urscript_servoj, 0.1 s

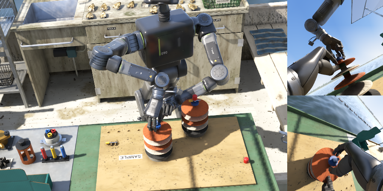R joints 118 41 -123 108 71 -85 116, 492 -259 209, 0 0 -100, 65 -76 0, 47, tips 15 16 124, 24 78 126, 7 78 126, -10 41 60, -22 40 55. L joints 63 -3 -114 85 -60 -79 120, 438 -223 172, 81 -54 -21, -17 12 -98, 0, tips 15 -40 124, 17 -53 125, 7 -45 63, -10 -43 56, -22 -42 51. Torso joints 365. Base. Camera 1807 -693 1538, -74 22 -64, 34 94 -8
servoj([2.0628, 0.7094, -2.1466, 1.8883, 1.2462, -1.4905, 2.0242]) # right
rq_move(130) # right
set_thumb([0.015, 0.016, 0.124]) # right
set_index([0.024, 0.078, 0.126]) # right
set_middle([0.007, 0.078, 0.126]) # right
set_ring([-0.010, 0.041, 0.060]) # right
set_little([-0.022, 0.040, 0.055]) # right
servoj([1.1081, -0.0609, -1.9870, 1.4868, -1.0433, -1.3853, 2.1022]) # left
rq_move(255) # left
set_thumb([0.015, -0.040, 0.124]) # left
set_index([0.017, -0.053, 0.125]) # left
set_middle([0.007, -0.045, 0.063]) # left
set_ring([-0.010, -0.043, 0.056]) # left
set_little([-0.022, -0.042, 0.051]) # left
set_torso([0.365])
set_base([0.000, 0.000, 0.0000])

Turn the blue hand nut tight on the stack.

servoj([2.0880, 0.8735, -2.1556, 1.9860, 1.1263, -1.2262, 1.5918]) # right
rq_move(133) # right
set_middle([0.007, 0.077, 0.126]) # right
set_ring([-0.010, 0.040, 0.065]) # right
set_little([-0.021, 0.040, 0.058]) # right
servoj([1.1091, -0.0589, -1.9868, 1.4910, -1.0347, -1.3795, 2.0982]) # left
set_thumb([0.018, -0.070, 0.109]) # left
set_index([0.024, -0.018, 0.103]) # left
set_ring([-0.011, -0.043, 0.056]) # left
set_base([0.000, 0.000, -0.0005])
